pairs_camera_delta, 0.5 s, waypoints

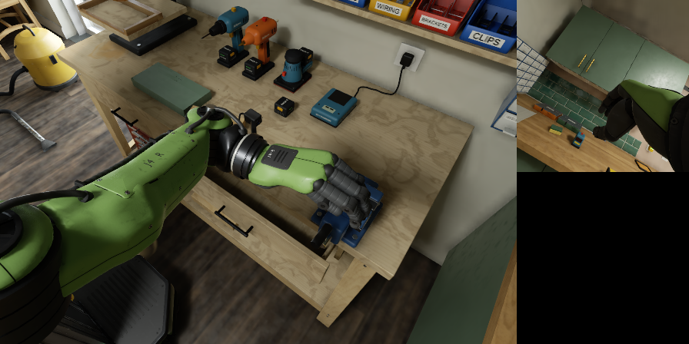R 123 48 427, 69 66 31, 54 -17 -82, 30, tips 15 25 125, 21 69 126, 4 70 125, -12 70 122. Camera 1651, -1 -60 -80

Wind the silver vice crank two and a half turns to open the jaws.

position x=+1 y=+76 z=+100 rotation rx=+0.0 ry=-0.1 rz=+0.0 grip=+1 thumb thumb_x=+0 thumb_y=+0 thumb_z=+0 index index_x=+0 index_y=+0 index_z=+0 middle middle_x=+0 middle_y=+0 middle_z=+0 ring ring_x=+0 ring_y=+0 ring_z=+0
